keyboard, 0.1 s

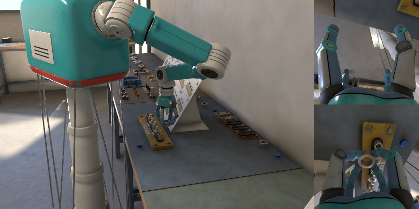R 38 496 1156, 0 100 -1, -88 1 48, 29, tips 0 -21 122, 21 0 122, 0 21 122, -21 0 122. L -234 375 1505, -1 100 -1, 95 1 -30, 126, tips 0 73 123, 73 0 123, 0 -73 123, -73 0 123. Base. Camera 597, 0 34 94, 100 1 0

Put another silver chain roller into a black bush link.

R> a7 f6 s7 q2 x15
